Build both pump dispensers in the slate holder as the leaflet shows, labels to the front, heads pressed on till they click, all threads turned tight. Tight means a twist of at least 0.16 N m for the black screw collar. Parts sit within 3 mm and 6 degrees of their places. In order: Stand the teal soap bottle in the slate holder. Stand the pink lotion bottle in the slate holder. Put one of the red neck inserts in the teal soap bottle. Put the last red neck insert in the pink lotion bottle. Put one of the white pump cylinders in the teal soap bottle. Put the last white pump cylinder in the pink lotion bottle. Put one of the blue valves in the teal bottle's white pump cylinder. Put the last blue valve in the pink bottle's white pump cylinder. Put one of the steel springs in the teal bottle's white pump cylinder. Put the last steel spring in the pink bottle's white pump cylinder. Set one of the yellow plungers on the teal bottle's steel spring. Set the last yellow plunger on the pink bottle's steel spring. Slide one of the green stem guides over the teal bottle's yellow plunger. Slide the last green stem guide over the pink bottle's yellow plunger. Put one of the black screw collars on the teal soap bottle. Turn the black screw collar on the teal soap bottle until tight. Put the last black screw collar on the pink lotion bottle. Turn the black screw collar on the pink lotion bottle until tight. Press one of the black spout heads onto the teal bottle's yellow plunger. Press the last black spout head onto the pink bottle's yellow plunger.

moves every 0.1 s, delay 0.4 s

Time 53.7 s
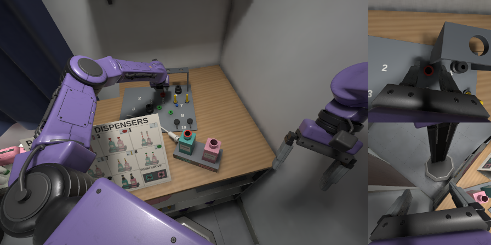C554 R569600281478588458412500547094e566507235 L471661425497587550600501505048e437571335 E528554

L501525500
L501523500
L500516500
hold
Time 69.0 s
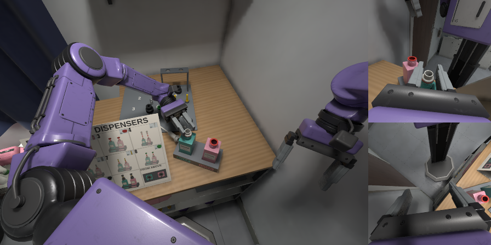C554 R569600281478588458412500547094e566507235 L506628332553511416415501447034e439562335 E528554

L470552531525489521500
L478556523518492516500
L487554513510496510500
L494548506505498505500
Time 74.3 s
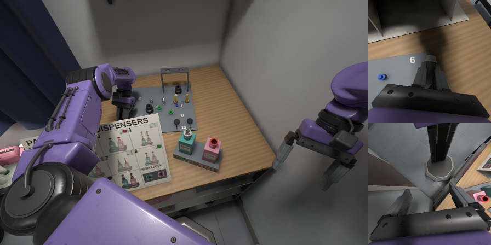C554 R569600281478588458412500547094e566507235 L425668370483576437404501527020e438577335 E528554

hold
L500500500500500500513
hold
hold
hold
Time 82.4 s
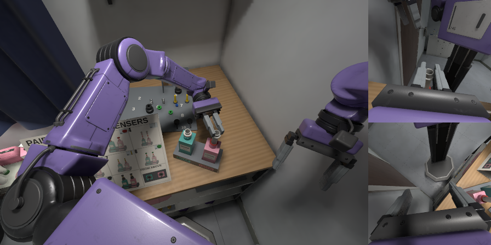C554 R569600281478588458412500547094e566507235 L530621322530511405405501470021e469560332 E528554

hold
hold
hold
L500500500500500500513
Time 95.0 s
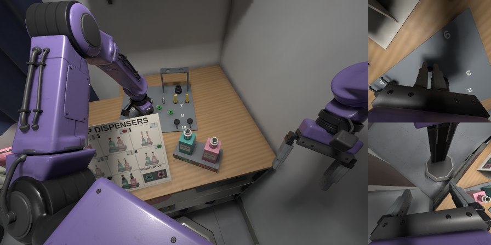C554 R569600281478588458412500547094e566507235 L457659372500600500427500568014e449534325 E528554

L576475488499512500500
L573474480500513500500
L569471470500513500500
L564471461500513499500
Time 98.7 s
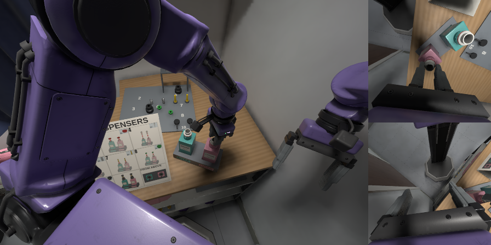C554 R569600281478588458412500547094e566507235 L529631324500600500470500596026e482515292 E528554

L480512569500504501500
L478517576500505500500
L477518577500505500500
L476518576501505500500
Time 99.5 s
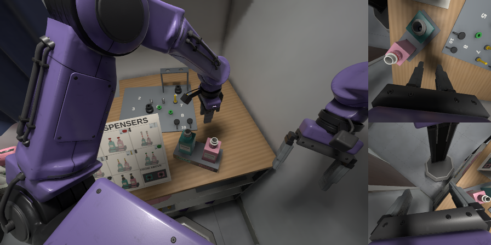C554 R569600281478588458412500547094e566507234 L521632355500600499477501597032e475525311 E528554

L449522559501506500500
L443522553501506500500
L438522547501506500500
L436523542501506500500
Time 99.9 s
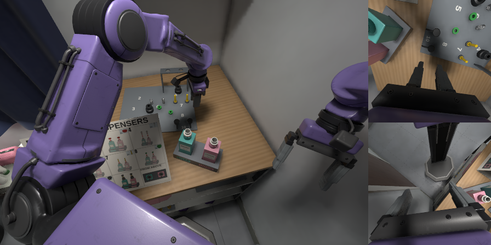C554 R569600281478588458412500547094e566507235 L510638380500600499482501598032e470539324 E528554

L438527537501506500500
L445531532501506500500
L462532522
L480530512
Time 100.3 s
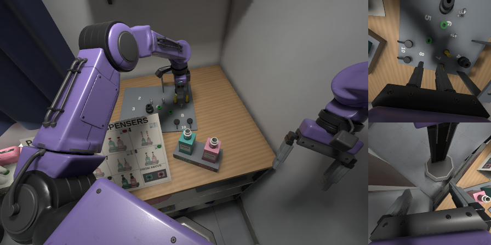C554 R569600281478588458412500547094e566507235 L494645396500600499489501599032e463549331 E528554

L494520504
hold
L501502500
hold
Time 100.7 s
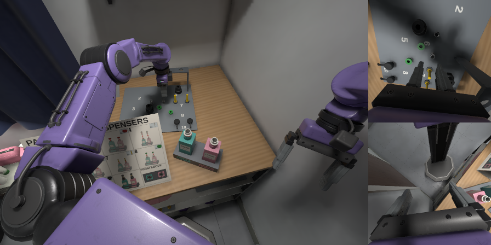C554 R569600281478588458412500547094e566507234 L474656408500600499495501600032e455566335 E528554

hold
L500509500
L500518499
L500525499
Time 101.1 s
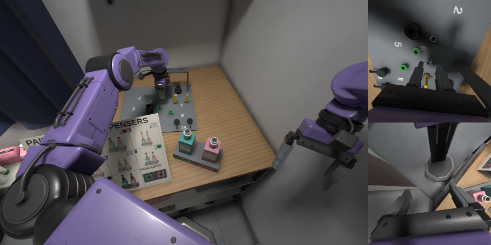C554 R569600281478588458412500547094e566507235 L473659409500600500496500600032e455568336 E528554

L501524499
L501516500
hold
hold
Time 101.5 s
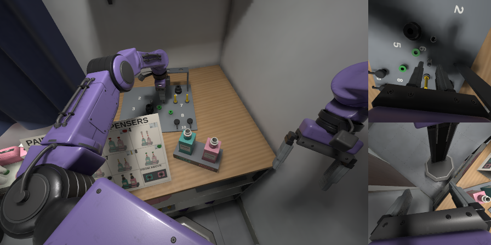C554 R569600281478588458412500547094e566507235 L473662409500600500495500600032e456570336 E528554

L500499500501500499478
hold
L499500500500500500500
hold
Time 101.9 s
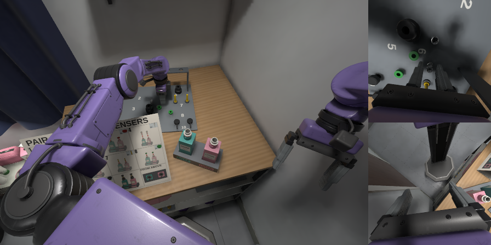C554 R569600281478588458412500547094e566507235 L473668408500600500496500600032e457575336 E528554

L500500500500500500496
L500500500500500500505
hold
hold
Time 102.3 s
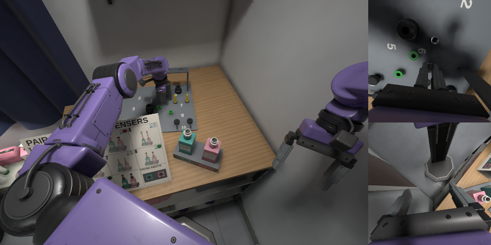C554 R569600281478588458412500547094e566507235 L473668409500600500496500600014e457575336 E528554

hold
L500485499
L501469498
L504449492500502500500
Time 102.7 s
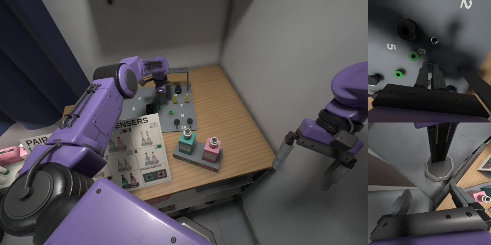C554 R569600281478588458412500547094e566507235 L473668409500600500496500600014e456575336 E528554

L508438482500504500500
L513433468500506500500
L518434457499508500500
L521436450499510500500
L522438447498511501500
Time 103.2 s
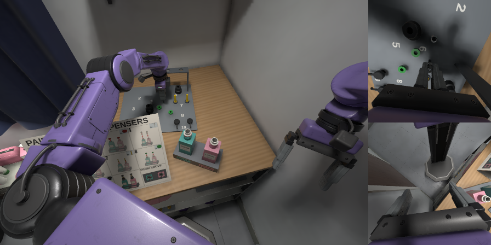C554 R569600281478588458412500547094e566507234 L474658407500600501497499600014e454560335 E528554

L524442443499512501500
L526448439498512501500
L529458434499513500500
L530468429498514500500
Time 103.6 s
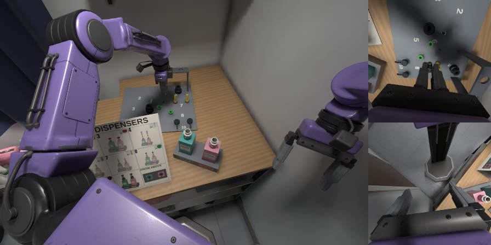C554 R569600281478588458412500547094e566507235 L479638396501600501505499600014e451540328 E528554

L532483426499515500500
L532495424499516500500
L532507426499515500500
L530514431499514500500
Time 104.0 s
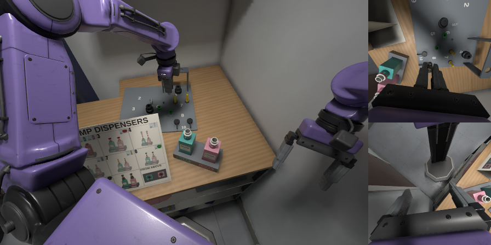C554 R569600281478588458412500547094e566507235 L488620376500600501518499598014e449522314 E528554

L524516444499511500500
L518513459499509500500
L510508477
hold
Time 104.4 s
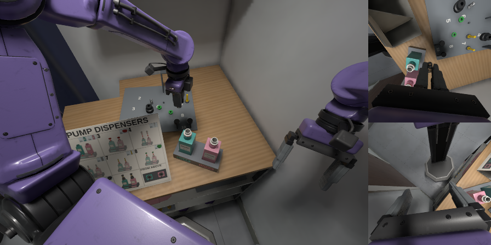C554 R569600281478588458412500547094e566507235 L499617348500600501537499593014e451511301 E528554

hold
hold
hold
L501508499
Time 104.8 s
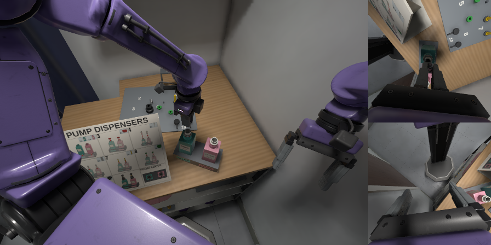C554 R569600281478588458412500547094e566507235 L505620335500600501546499589014e454510298 E528554

L500516498
L500521499
L500521500
L500519500
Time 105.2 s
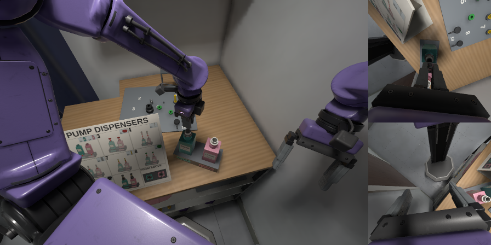C554 R569600281478588458412500547094e566507235 L505621334500600500546500589014e454510299 E528554

L499517499
L499511499
hold
hold
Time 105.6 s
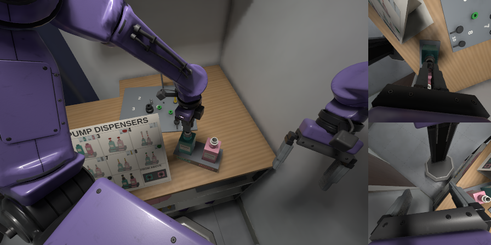C554 R569600281478588458412500547094e566507235 L505627334500600500546500589014e457512301 E528554

hold
L500500500500500500512
hold
hold
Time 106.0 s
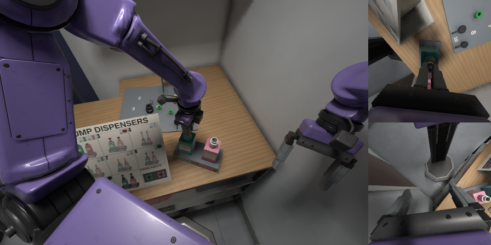C554 R569600281478588458412500547094e566507235 L505631334500600500546500589014e459513303 E528554

hold
L500498501500500500506
L499489504
L497481512500502500500
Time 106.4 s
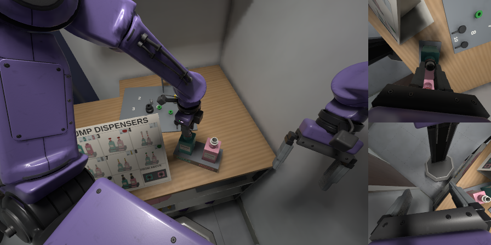C554 R569600281478588458412500547094e566507235 L505631334500600500546500589026e459513303 E528554

L491487532500504500500
L484501552500507500500
L478513569500509500500
L476518576500510500500
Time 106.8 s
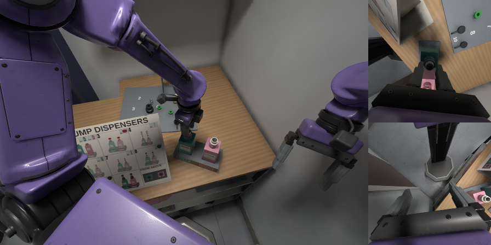C554 R569600281478588458412500547094e566507235 L505628335500600500547500588032e457512302 E528554

L475519577500510500500
L475519576501510500500
L472519574501510500500
L468520572501511500500
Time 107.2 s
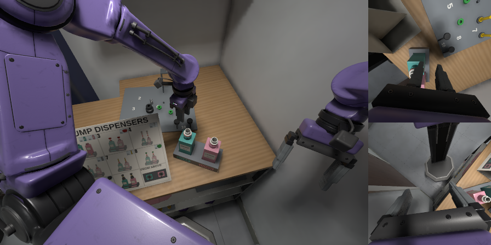C554 R569600281478588458412500547094e566507235 L499630355501600500555500584032e452520313 E528554

L460523566501512500500
L452525560501514500500
L443527551501515500500
L437528543502516500500
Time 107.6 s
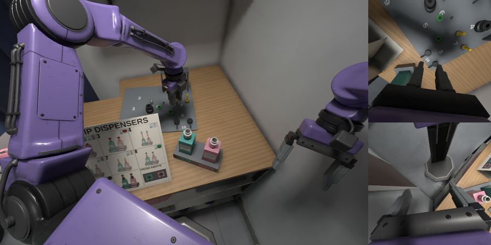C554 R569600281478588458412500547094e566507235 L491636378500600499563500577032e449531323 E528554

L438531534502515500500
L445534528502514500500
L463535518501509500500
L481532510501505500500
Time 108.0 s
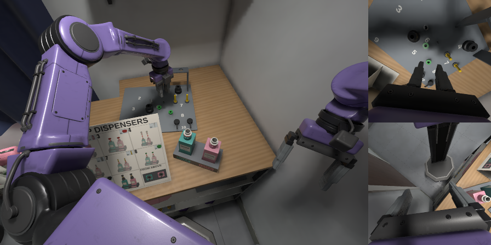C554 R569600281478588458412500547094e566507234 L475644398500600499575501566032e444547331 E528554

L494522504
hold
hold
hold
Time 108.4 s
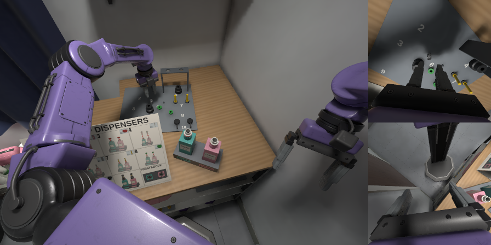C554 R569600281478588458412500547094e566507235 L458656406500600499584500555032e439561334 E528554

hold
L500509500
L500518500
L501525499
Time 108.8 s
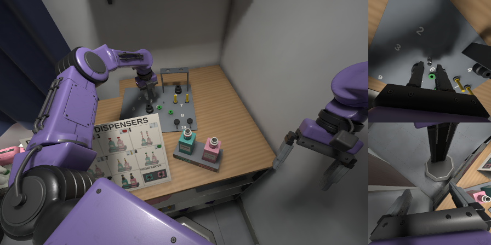C554 R569600281478588458412500547094e566507235 L457660407500600500584500554032e439565335 E528554

L501523500
L501516500
hold
hold
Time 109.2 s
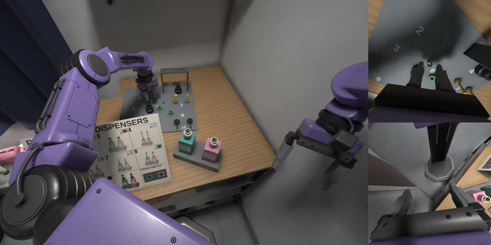C554 R569600281478588458412500547094e566507235 L457663407500600500584500554032e440567335 E528554

L500500500500500500478
hold
hold
hold
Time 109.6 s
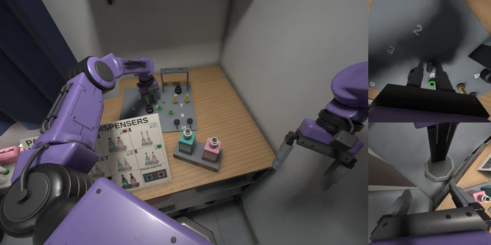C554 R569600281478588458412500547094e566507235 L457668407500600500584500554032e442572336 E528554

hold
L500499499500500501496
L500499499500500501504
hold
L500500500
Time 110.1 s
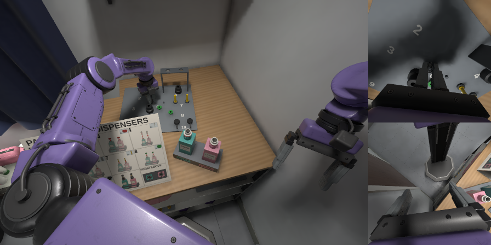C554 R569600281478588458412500547094e566507235 L457668407500600500584500554014e442572336 E528554

hold
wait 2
L500485500
L502469499
L509450496
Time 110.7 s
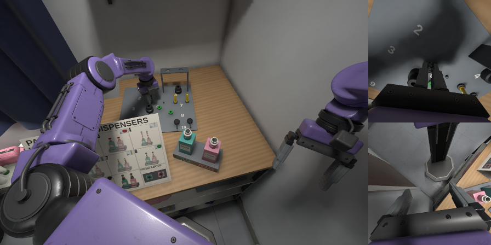C554 R569600281478588458412500547094e566507235 L457668407500600500584500554014e442572336 E528554

L519443490
L539449482
L556461474
L568471468
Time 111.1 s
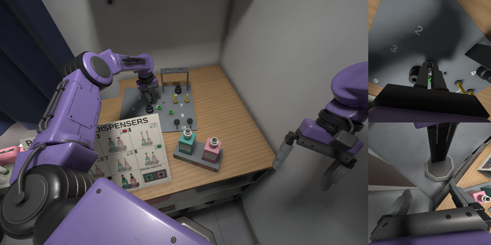C554 R569600281478588458412500547094e566507234 L458662407500600500584500554014e441568335 E528554

L572475465
L571476460
L567476455
L561475448
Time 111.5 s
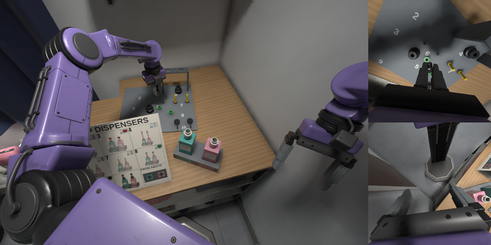C554 R569600281478588458412500547094e566507235 L471646401500600501584500554014e441553333 E528554

L556475443e519467481
L549475437
L543475433
L538476429
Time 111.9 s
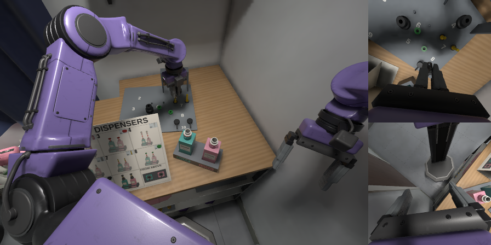C554 R569600281478588458412500547094e566507235 L497637385499600501584500554014e453539328 E528554

L535476427
L533476426
L532476426
L531477428
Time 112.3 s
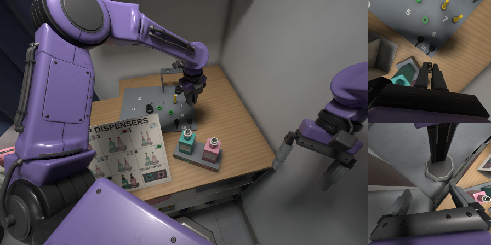C554 R569600281478588458412500547094e566507235 L512629363500600501584500554014e458527319 E528554

L529481433
L522494450
L514508468
L507512486
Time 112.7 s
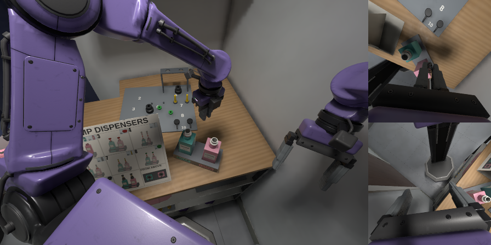C554 R569600281478588458412500547094e566507235 L522621341500600501584500554014e461519310 E528554

hold
hold
hold
hold
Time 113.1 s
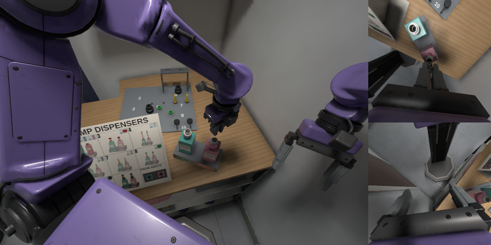C554 R569600281478588458412500547094e566507235 L529621325499600500584501554014e467514302 E528554

hold
hold
L500507500504500502500
L500514499507500503500
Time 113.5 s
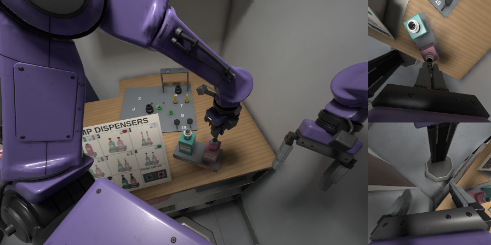C554 R569600281478588458412500547094e566507235 L530621324500600500584500554014e468514302 E528554

L500520498
L500520499504500502500
L500519500
L499517500
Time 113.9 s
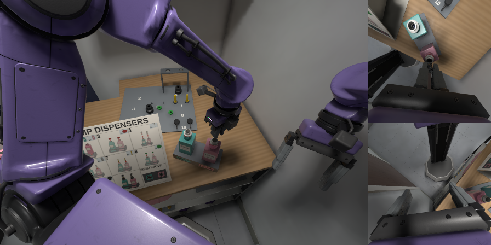C554 R569600281478588458412500547094e566507235 L530623324498600503584500554014e470514300 E528554

L499512500
hold
hold
hold
